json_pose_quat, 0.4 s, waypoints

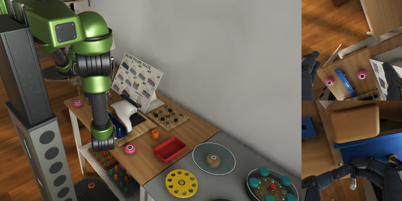R 272 123 50, 0 0 -100, -17 -99 0, 2, tips 0 -9 128, 12 10 131, -12 10 131. L 534 539 223, 0 -1 -100, 82 -57 0, 126, tips 0 75 145, 12 -74 147, -12 -74 147. Base. Camera -333 -908 960, 60 57 -56, 71 -71 3
{"right": {"position": [0.272, 0.123, 0.050], "rotation": [0.001, -0.996, 0.085, 0.000], "gripper": 0.002, "thumb": [0.000, -0.009, 0.128], "index": [0.012, 0.010, 0.131], "middle": [-0.012, 0.010, 0.131]}, "left": {"position": [0.534, 0.539, 0.223], "rotation": [0.002, 0.886, 0.463, -0.001], "gripper": 0.126, "thumb": [0.000, 0.075, 0.145], "index": [0.012, -0.074, 0.147], "middle": [-0.012, -0.074, 0.147]}, "base": [0.000, 0.000, 0.000]}

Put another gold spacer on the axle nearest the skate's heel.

{"right": {"position": [0.271, 0.122, 0.045], "gripper": 0.000, "thumb": [0.000, -0.008, 0.128], "index": [0.012, 0.009, 0.129], "middle": [-0.012, 0.008, 0.129]}}
